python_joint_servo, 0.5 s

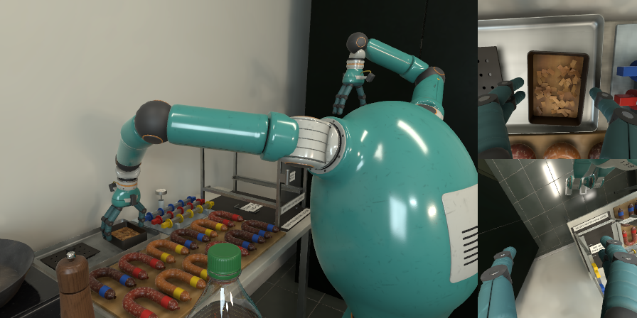R joints 122 91 -65 115 127 -111 -30, 329 -279 402, 0 0 -100, 0 100 0, 126, tips 0 -75 146, 12 74 147, -12 74 147. L joints 93 82 -107 76 -76 51 -63, 530 514 41, 16 7 -98, 29 -96 -2, 102, tips 0 60 146, 12 -59 146, -12 -59 146. Torso joints 461. Base. Camera -476 757 504, 81 -54 -23, -55 -83 1
right.servo_j([2.133, 1.594, -1.140, 2.012, 2.218, -1.936, -0.524])
right.gripper.move(0.126)
right.move_thumb(0.000, -0.075, 0.146)
right.move_index(0.012, 0.074, 0.147)
right.move_middle(-0.012, 0.074, 0.147)
left.servo_j([1.621, 1.426, -1.868, 1.331, -1.322, 0.896, -1.095])
left.gripper.move(0.102)
left.move_thumb(0.000, 0.060, 0.146)
left.move_index(0.012, -0.059, 0.146)
left.move_middle(-0.012, -0.059, 0.146)
torso.move(0.461)
base.move(0.000, 0.000, 0.000)

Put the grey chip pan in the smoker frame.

right.servo_j([2.132, 1.594, -1.141, 2.011, 2.218, -1.936, -0.525])
left.servo_j([1.650, 1.414, -1.926, 1.327, -1.296, 0.868, -1.101])
left.move_thumb(0.000, 0.061, 0.145)
left.move_index(0.012, -0.060, 0.147)
left.move_middle(-0.012, -0.060, 0.147)
